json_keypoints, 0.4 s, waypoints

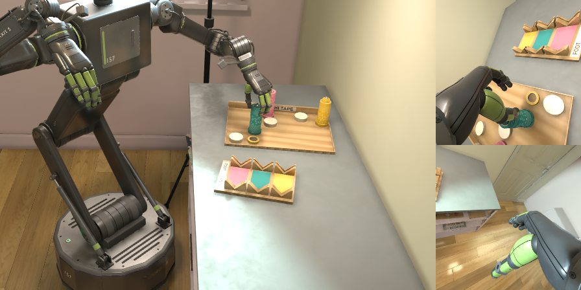R 375 -360 412, 0 0 -100, 100 0 0, 96, tips 15 -12 123, 21 106 124, 4 106 125, -13 107 122, -28 104 102. L 453 302 132, 2 5 -100, -99 13 -2, 46, tips 15 -17 125, 23 -78 125, 6 -78 125, -10 -40 66, -22 -39 59. Base. Camera 1393 -1064 1081, -52 65 -56, 75 65 5
{"right": {"points": [374.8, -360.6, 532.4, 316.6, -360.4, 412.5, 432.6, -360.4, 412.3], "thumb": [14.9, -12.0, 123.1], "index": [21.1, 105.6, 124.2], "middle": [3.9, 106.3, 125.3], "ring": [-12.6, 106.7, 121.6], "little": [-28.1, 104.4, 102.2]}, "left": {"points": [450.1, 296.0, 251.7, 420.0, 306.1, 131.4, 485.6, 297.7, 132.4], "thumb": [14.9, -16.8, 124.6], "index": [23.3, -77.9, 125.0], "middle": [6.2, -78.1, 125.2], "ring": [-9.8, -40.1, 65.9], "little": [-21.6, -39.5, 59.3]}, "base": [0.0, 0.0, 0.000]}

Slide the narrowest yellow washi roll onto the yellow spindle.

{"right": {"points": [375.1, -360.8, 532.2, 317.0, -360.7, 412.2, 433.0, -360.7, 412.1]}, "left": {"points": [460.3, 278.1, 180.8, 430.4, 291.9, 60.8, 495.8, 280.3, 61.5], "thumb": [14.8, -15.2, 124.3], "index": [23.3, -76.9, 125.0], "middle": [6.2, -77.7, 125.5], "ring": [-9.8, -40.4, 66.8], "little": [-21.6, -39.5, 59.4]}, "base": [0.0, -0.1, 0.000]}
